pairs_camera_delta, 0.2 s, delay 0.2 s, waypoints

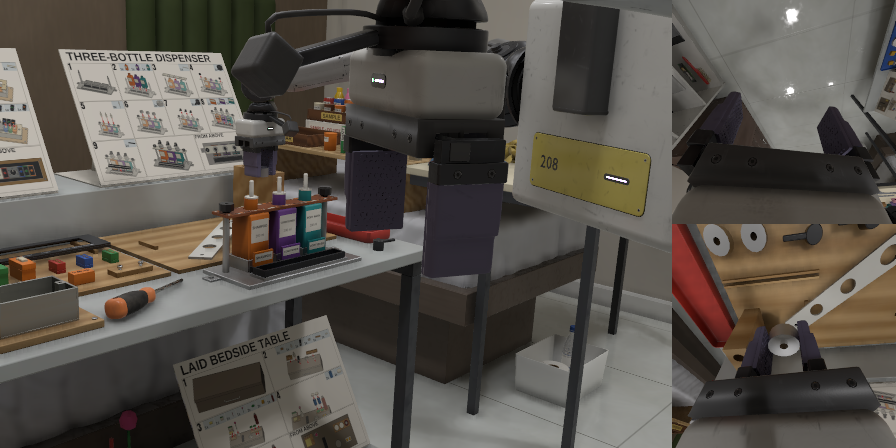R -156 -112 1586, -3 97 23, -62 16 -77, 33. L 45 3 457, -4 97 23, -38 -23 90, 94. Base. Camera 400, 4 -97 -23

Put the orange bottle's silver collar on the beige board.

R: position x=-4 y=+96 z=+25 rotation rx=+0.1 ry=-1.2 rz=+0.2 grip=-33 | L: position x=+1 y=+0 z=+0 | base forward=+0 left=+0 turn_left=+0.0
